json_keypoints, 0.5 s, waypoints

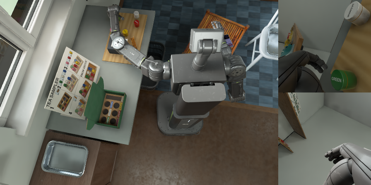R 451 -196 930, 84 18 -51, 50 8 86, 81, tips 13 -10 103, 18 89 104, 3 90 105, -11 90 102, -24 88 86. L 682 510 898, 15 39 -91, -93 36 1, 56, tips 13 -5 105, 20 -73 105, 5 -74 105, -8 -34 56, -18 -33 50. Base. Camera -356 223 2095, 30 9 -95, -2 -99 -10
{"right": {"points": [350.2, -218.2, 991.5, 425.7, -200.1, 887.0, 476.5, -192.5, 973.6], "thumb": [12.5, -10.4, 103.3], "index": [17.7, 89.0, 104.3], "middle": [3.3, 89.6, 105.3], "ring": [-10.5, 90.0, 102.2], "little": [-23.6, 87.9, 85.7]}, "left": {"points": [665.0, 463.0, 1007.3, 647.2, 523.6, 898.5, 717.8, 496.4, 898.0], "thumb": [12.7, -5.1, 104.6], "index": [19.8, -73.2, 105.4], "middle": [5.2, -73.6, 105.3], "ring": [-8.3, -33.9, 55.8], "little": [-18.2, -32.9, 50.5]}, "base": [0.0, 0.0, 0.000]}

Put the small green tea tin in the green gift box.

{"right": {"points": [350.0, -218.4, 990.7, 425.5, -200.3, 886.3, 476.3, -192.6, 972.8], "thumb": [12.5, -10.3, 103.3], "index": [17.8, 89.0, 104.3], "ring": [-10.6, 89.9, 102.2]}, "left": {"points": [666.0, 461.6, 975.5, 649.5, 522.1, 866.4, 720.0, 494.9, 866.9], "thumb": [12.8, -4.9, 104.6], "index": [19.7, -73.7, 105.4], "middle": [5.2, -73.7, 105.3], "ring": [-8.2, -34.1, 55.3], "little": [-17.9, -32.2, 50.2]}, "base": [0.1, 0.0, -0.001]}
